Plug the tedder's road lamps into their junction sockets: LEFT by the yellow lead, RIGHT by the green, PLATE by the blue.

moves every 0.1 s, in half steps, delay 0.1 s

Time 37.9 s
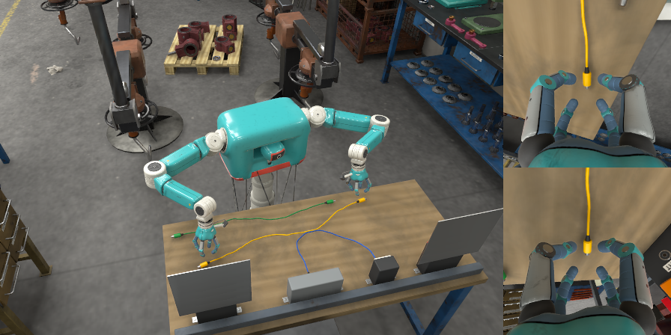C543 R449848491494597476472475407046t500470623i530500623m500530623r470500623e395793550 L628847575515598487409519536047t500531623i530500623m500470623r470500623e656804645

R501532478526502507500t500511497i486500496m500486496r514500496 L505534482526498503500t500489497i486500496m500514496r514500496
R500542484520502507500t500498502i503500502m500502502r497500502 L504546488520498503500t500501502i502500502m500498502r498500502
R498548492512502504500t500503500i494500499m500493499r506500499 L502548494512500502500t500496499i493500498m500507498r507500498
R498544498t500496502i506500503m500506503r494500503 L500544500t500503502i505500502m500495502r495500502
R498532502 L500530502t500502501
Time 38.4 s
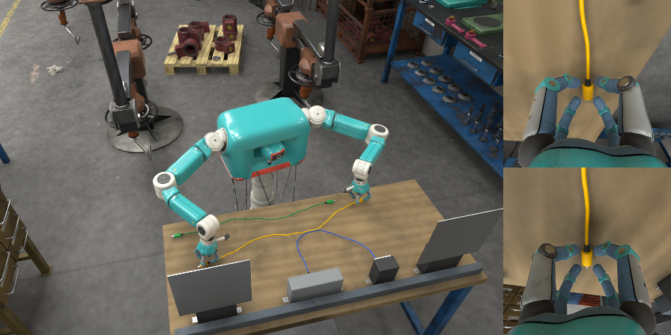C543 R449861486488599495471492405031t500477622i521500621m500521621r479500621e406802541 L629860572512599506408509537032t500524622i521500621m500479621r479500621e652812634

R500518502t500497501 L498518502m500495502
R500508502
Rm500501500 L500500502
hold
hold
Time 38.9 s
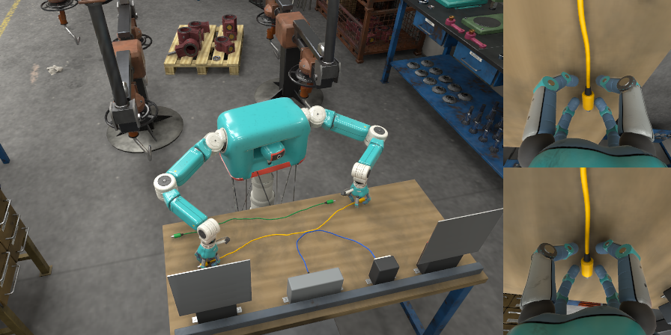C543 R449864486488599495471492405039t500474623i526500623m500526623r474500623e406804541 L629863572512599506408510537039t500526623i526500623m500474623r474500623e652813634

hold
hold
Rt500504500i495500500m500495500r505500500 L498496502500498500500t500495500i496500500m500505500r504500500
R500498500
R500498500498500504500t500504500i495500500r505500500 L498498502500498496500t500495500i496500500r504500500
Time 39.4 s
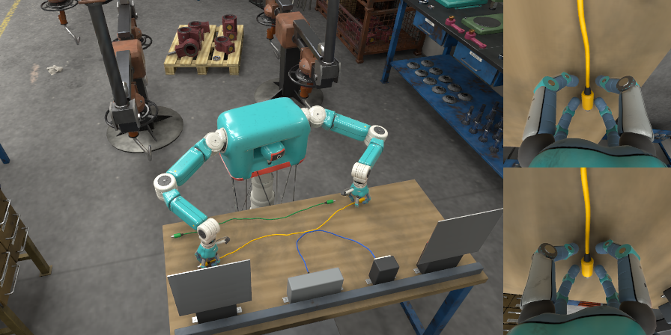C543 R449864486488599495471492405036t500475623i525500623m500525623r475500623e406804541 L629862572512599506407509537035t500524623i525500623m500475623r475500623e652813634

R500498502496500508500t500504500i495500500m500495500r506500500 L498498502502500492500t500495500i496500500m500505500r504500500
R502498502496500508500t500504500i495500500m500495500r506500500 L498498500504500490500t500495500i496500500m500505500r504500500
R500500502496500508500t500504500i495500500m500495500r506500500 L498498500504500492500t500495500i496500500m500505500r504500500
R500500502496500508500t500504500i495500500m500500499r500500499 L498500500504500492500t500495500i496500500m500500499r499500500e496494488
R500500502496500506500t500504500i495500500m500501499 L498500500502500492500t500495500i496500501m500499500r499500500
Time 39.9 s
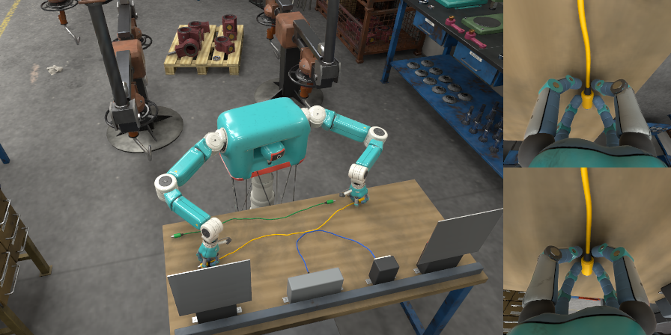C543 R449864486482598491472487405025t500482623i518500623m500520624r480500624e407804541 L629863572519598509408514537023t500517623i519500623m500480624r479500623e651813631

R500500502498500506500t500504500i495500500 L498500502502500492500t500495500i496500500e498488490
R500500502t500504501i495500500 L500500502502500494500t500495500i495500500e500484492
Rt500504501i495500500 Lt500495500i495500500
Rt500500499i497500499m500497500r503500499 Lt500499500i495500500
Rt500504497i491500495m500491497r510500496 Lt500498499i497500499m500505499r504500499
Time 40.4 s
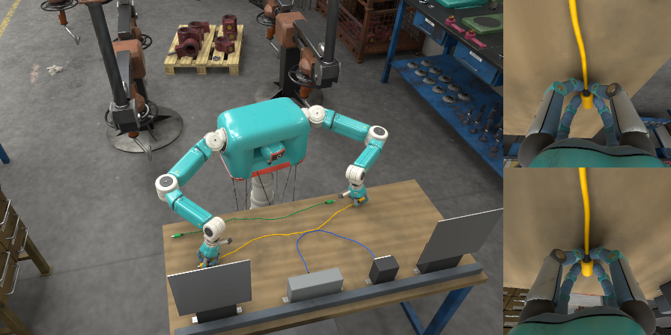C543 R449864486479597490472484405022t500487624i513500624m500522623r479500623e408804540 L629863572524597510409519537019t500511624i514500624m500479624r478500623e651810629

R498502500t500510494i484500491m500483493r517500493 Lt500493496i490500495m500512495r511500496
Rt500512494i482500490m500482492r519500492 L500500502t500488494i485500491m500517492r516500493
R500496502t500510495i484500491m500485493r516500493 L500496502t500487493i483500490m500518491r517500492
R504484506498496500500t500510495i483500490m500484492r517500492 L498482500500506500500t500490494i486500492m500515493r513500494
R512468512498490498500t500509496i485500492m500487494r514500494 L496466498498514502500t500492496i489500495m500512495r510500496e504470500
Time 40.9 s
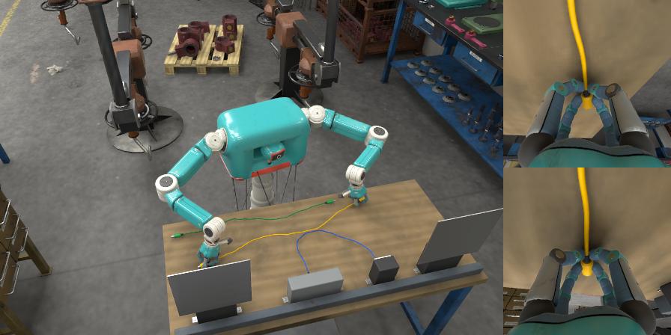C543 R449864487479597490473484405017t500488622i511500623m500518622r482500623e408804540 L629862572524597511409518537014t500509623i512500623m500481623r482500622e651810629

R523450529492482494500t500507497i488500494m500489495r512500495 L500450498490522502500e513452518
R533438545486478490500 L506440498480528503500e519452539
R538438557481476483500 L512442498474530503500i489500494
R542446561477476481500t500508496i487500493m500488495r513500494 L518452499470528501500
R540454561477480481500e465464533 L520460499470524499500
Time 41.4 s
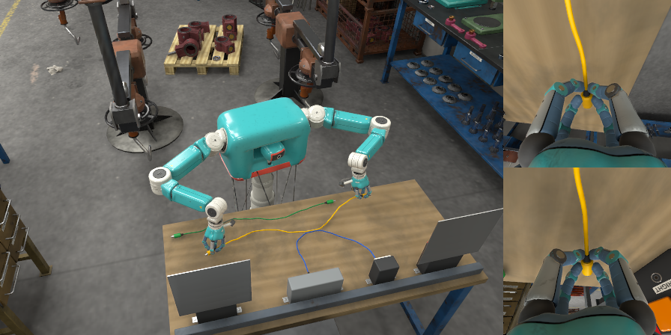C543 R459849498493596472490472405017t500488623i512500623m500518622r482500623e399796547 L631848570522597486421526555015t500509623i513500623m500481623r482500622e655799639

R538460555477482483500e469468531 L518466501472520499500e510490564
R527472543482486487500 L514476500478514499500
R517484529490492492500 L510486500486510500500
R508492510494496496500
R502496502498498498500 L500496500
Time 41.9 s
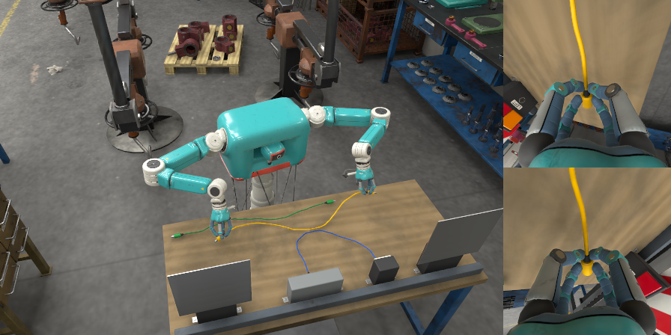C543 R466843507507591459497459409017t500488622i512500623m500518623r482500623e394791552 L634843569520592467428537559015t500509623i513500623m500481623r482500622e657796650

hold
hold
hold
hold
B504500498
B515500494
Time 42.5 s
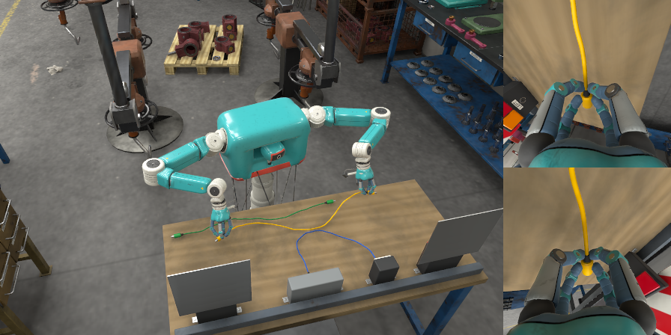C543 R466842507507591459497459409017t500488622i512500623m500518623r482500623e394791551 L634842569520592467428537559015t500509623i513500623m500481623r482500622e657796649

R500500498 B529500488
L504502494500500500500 B542499480
B551499475
R500500498 L500500496 B554498474
B551498477
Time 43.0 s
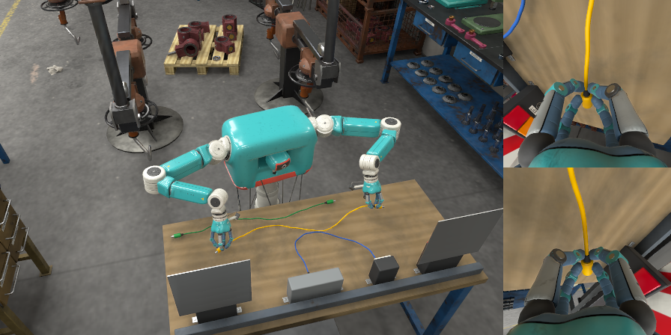C543 R466843488504591459491459409017t500488622i512500623m500518623r482500623e397791538 L638843539518592466432537564015t500509623i513500623m500481623r482500622e666796619

B544497485
L498494506 B532496492
L498494508 B517496500
hold
hold
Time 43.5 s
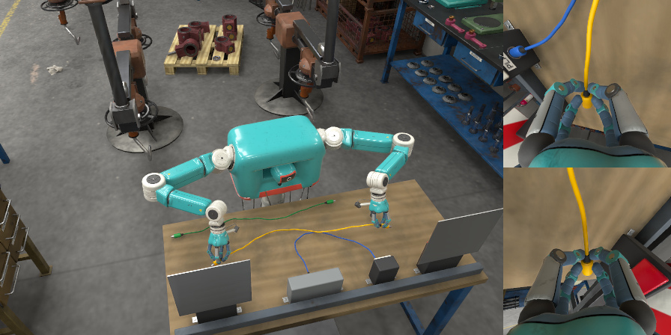C543 R466843477503591459488459410017t500488622i512500623m500518623r482500623e398791529 L640843521517592465435537566015t500509623i513500623m500481623r482500622e671796600

hold
hold
R500498500 L500498500 B500500500
hold
R500496504
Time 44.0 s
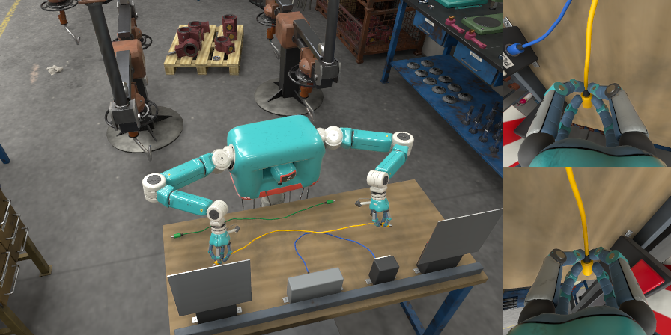C543 R466843477503591459488459410017t500488622i512500623m500518623r482500623e399791529 L640843522517592465435537566015t500509623i513500623m500481623r482500622e671796600

R516498502500496500500 L506498500502506496500
R536498503502490500500 L518498497504512494500
R564498508504482502500 L532498493506522488500
R592500511506474502500 L542500491508532484500
R606500511506470500500 L550500490511536480500
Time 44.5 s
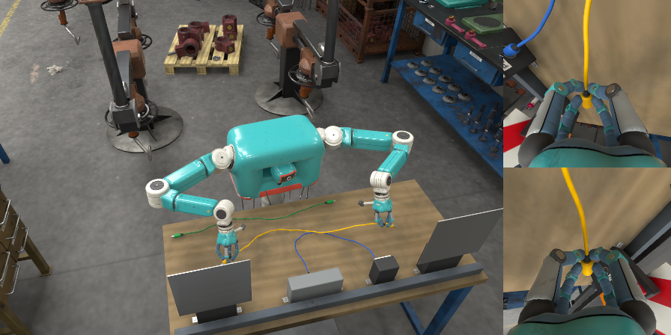C543 R479843478507592462500462408017t500488622i512500623m500518623r482500623e407796519 L646843520519592467449538577015t500509623i513500623m500481623r482500622e671795601

R610500511504468500500 L552500490511536480500
R608502511504468500500 L550500490511538480500
R608502511504468498500 L550502490513538482500
R610502509502468498500e587512457 L550502490513538482500
R610502509500468498500 L548502490513538480500
